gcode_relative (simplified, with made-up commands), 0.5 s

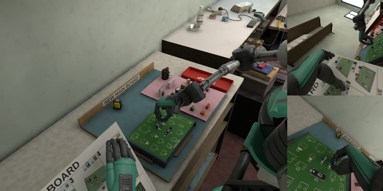R 467 15 74, 8 2 -100, 100 1 8, 4, tips 15 38 124, 24 58 125, 6 56 125, -11 43 56, -22 42 51. L 396 362 220, 74 -33 -59, -27 65 -71, 96, tips 15 12 123, 21 -106 124, 4 -106 125, -13 -107 122, -28 -104 102. Base. Camera 106 604 765, 48 -61 -63, -80 -60 -3

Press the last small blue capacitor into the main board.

T1 G91 G1 X0.5 Y0.2 Z-6.7 A0.0 B1.0 C-1.4 S0.0
